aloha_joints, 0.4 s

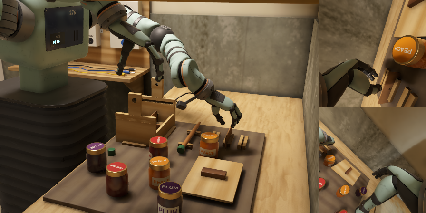R joints 98 84 -83 117 -128 75 -139, 508 -258 1094, 0 0 -100, 100 0 0, 81, tips 13 -10 103, 20 89 104, 5 90 105. L joints 77 14 -72 57 50 -94 86, 639 50 888, 11 45 -89, -99 4 -11, 19, tips 13 -24 105, 20 -55 106, 5 -55 105. Torso joints 270. Base. Camera 858 -893 1272, -40 85 -33, 90 43 0
[1.338, 0.238, -1.261, 0.987, 0.879, -1.634, 1.494, 0.23, 0.013, -0.024, 0.105, 0.020, -0.055, 0.106, 0.005, -0.055, 0.105, 1.718, 1.465, -1.455, 2.049, -2.228, 1.313, -2.423, 1.00, 0.013, -0.010, 0.103, 0.020, 0.089, 0.104, 0.005, 0.090, 0.105, 0.270, 0.000, 0.000, 0.000]

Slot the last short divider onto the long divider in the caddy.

[1.337, 0.169, -1.268, 0.864, 0.860, -1.630, 1.522, 0.23, 0.012, -0.023, 0.104, 0.020, -0.056, 0.105, 0.005, -0.055, 0.105, 1.719, 1.464, -1.454, 2.049, -2.228, 1.314, -2.422, 1.00, 0.013, -0.010, 0.103, 0.020, 0.089, 0.104, 0.005, 0.090, 0.105, 0.270, 0.000, 0.000, 0.000]
